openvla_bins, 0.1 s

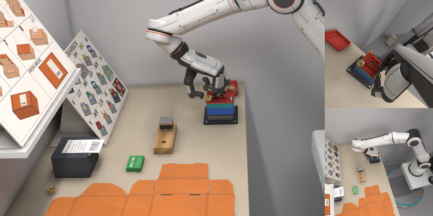R 156 -32 1813, 12 89 43, 99 -11 -4, 14, tips 24 41 155, 25 92 157, 9 62 97, -14 60 85, -32 59 77. Base. Camera 1677, -9 -89 -44

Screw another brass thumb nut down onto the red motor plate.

128 128 129 124 89 108 28 128 128 128 128 128 128 128 127 130 128 129 129 129 128 128 128 128 128
